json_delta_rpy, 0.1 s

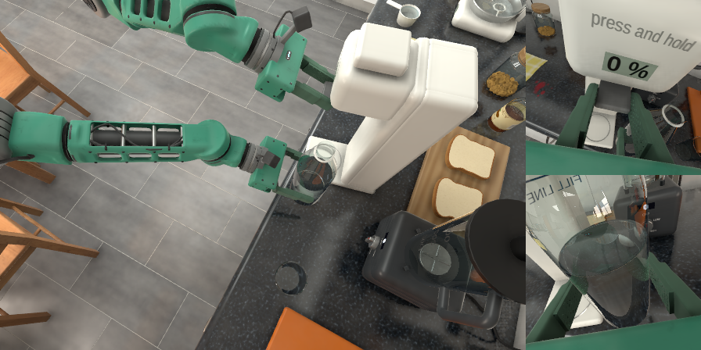R 597 139 98, 91 26 -31, 28 -96 0, 78. L 555 236 278, 86 25 -44, 28 -96 0, 40. Base. Camera 606 -99 696, -18 30 -94, 86 52 0

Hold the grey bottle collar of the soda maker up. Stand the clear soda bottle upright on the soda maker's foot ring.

{"right": {"position": {"x": 0.4, "y": -0.1, "z": 0.5}, "grip": 0.66}, "left": {"grip": 0.28}}
